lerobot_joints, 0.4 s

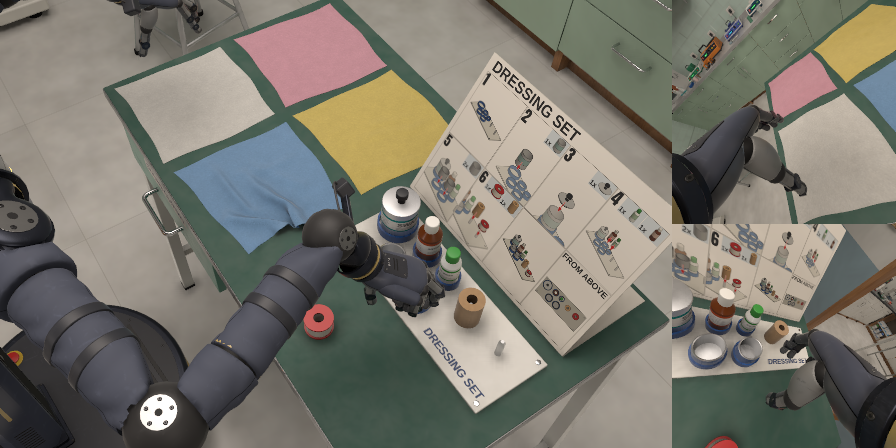R joints 58 85 -57 105 -125 72 -118, 509 -519 927, 1 0 -100, 79 -61 1, 68, tips 15 5 125, 24 88 126, 6 88 125, -10 40 66, -21 39 60. L joints 66 45 -53 123 51 -100 60, 512 173 977, 0 0 -100, -100 0 0, 96, tips 15 12 123, 21 -106 124, 4 -106 125, -13 -107 122, -28 -104 102. Torso joints 629. Base. Camera 99 -890 1895, 35 46 -82, 79 -61 0
{"right_j1.pos": 57.9, "right_j2.pos": 84.5, "right_j3.pos": -57.1, "right_j4.pos": 105.1, "right_j5.pos": -125.1, "right_j6.pos": 72.1, "right_j7.pos": -117.8, "right_grip.pos": 71, "right_thumb_x.pos": 15.1, "right_thumb_y.pos": 5.2, "right_thumb_z.pos": 124.7, "right_index_x.pos": 23.7, "right_index_y.pos": 87.9, "right_index_z.pos": 125.6, "right_middle_x.pos": 6.2, "right_middle_y.pos": 88.0, "right_middle_z.pos": 125.5, "right_ring_x.pos": -9.6, "right_ring_y.pos": 40.1, "right_ring_z.pos": 66.1, "right_little_x.pos": -21.5, "right_little_y.pos": 38.7, "right_little_z.pos": 59.8, "left_j1.pos": 66.0, "left_j2.pos": 45.0, "left_j3.pos": -52.6, "left_j4.pos": 122.6, "left_j5.pos": 50.6, "left_j6.pos": -99.7, "left_j7.pos": 60.1, "left_grip.pos": 100, "left_thumb_x.pos": 15.0, "left_thumb_y.pos": 12.0, "left_thumb_z.pos": 123.1, "left_index_x.pos": 21.1, "left_index_y.pos": -105.6, "left_index_z.pos": 124.2, "left_middle_x.pos": 4.0, "left_middle_y.pos": -106.2, "left_middle_z.pos": 125.3, "left_ring_x.pos": -12.6, "left_ring_y.pos": -106.9, "left_ring_z.pos": 121.5, "left_little_x.pos": -28.2, "left_little_y.pos": -104.4, "left_little_z.pos": 102.2, "t1.pos": 628.9, "forward.pos": 0.0, "left.pos": 0.0, "turn_left.pos": 0.0}

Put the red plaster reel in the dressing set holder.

{"right_j1.pos": 53.7, "right_j2.pos": 91.6, "right_j3.pos": -59.3, "right_j4.pos": 123.3, "right_j5.pos": -128.4, "right_j6.pos": 74.5, "right_j7.pos": -102.0, "right_grip.pos": 71, "right_thumb_x.pos": 15.2, "right_thumb_y.pos": 4.9, "right_thumb_z.pos": 124.7, "right_index_x.pos": 23.7, "right_index_y.pos": 88.0, "right_index_z.pos": 125.6, "right_middle_x.pos": 6.2, "right_middle_y.pos": 88.2, "right_middle_z.pos": 125.5, "right_ring_x.pos": -9.6, "right_ring_y.pos": 40.0, "right_ring_z.pos": 66.1, "right_little_x.pos": -21.1, "right_little_y.pos": 38.7, "right_little_z.pos": 59.2, "left_j1.pos": 66.0, "left_j2.pos": 45.0, "left_j3.pos": -52.7, "left_j4.pos": 122.7, "left_j5.pos": 50.5, "left_j6.pos": -99.7, "left_j7.pos": 60.1, "left_grip.pos": 100, "left_thumb_x.pos": 15.0, "left_thumb_y.pos": 12.0, "left_thumb_z.pos": 123.1, "left_index_x.pos": 21.1, "left_index_y.pos": -105.6, "left_index_z.pos": 124.2, "left_middle_x.pos": 4.0, "left_middle_y.pos": -106.2, "left_middle_z.pos": 125.3, "left_ring_x.pos": -12.6, "left_ring_y.pos": -106.9, "left_ring_z.pos": 121.5, "left_little_x.pos": -28.2, "left_little_y.pos": -104.4, "left_little_z.pos": 102.2, "t1.pos": 628.9, "forward.pos": 0.1, "left.pos": 0.0, "turn_left.pos": 0.0}
